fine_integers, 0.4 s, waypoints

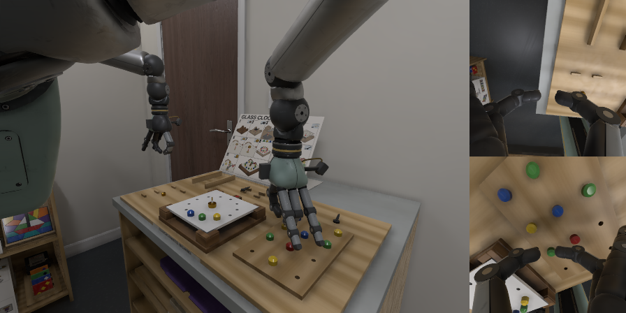R 485 -209 57, -1 0 -100, -49 -87 0, 19, tips 0 -19 129, 23 99 133, 0 17 131, -23 99 133. L 485 324 126, 0 -1 -100, 7 -100 1, 18, tips 0 19 129, 23 -103 129, 0 -17 130, -23 -102 129. Base. Camera 93 -452 303, 69 69 -22, 71 -71 0
48489,-20890,5700,30400,-7897,-237,1861,0,-1910,12859,2303,9871,13272,0,1721,13060,-2303,9851,13280,48531,32382,12613,31339,1041,-52,1801,0,1908,12903,2303,-10257,12898,0,-1663,13025,-2303,-10235,12927,0,0,0

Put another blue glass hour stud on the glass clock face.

51595,-24919,3738,30036,-9237,-106,1814,0,-1935,12868,2303,10215,12918,0,1692,13049,-2303,10290,12854,48549,32403,12593,31335,1041,-58,1722,0,1899,12902,2303,-10265,12889,0,-1608,13044,-2303,-10290,12867,73,-3,9
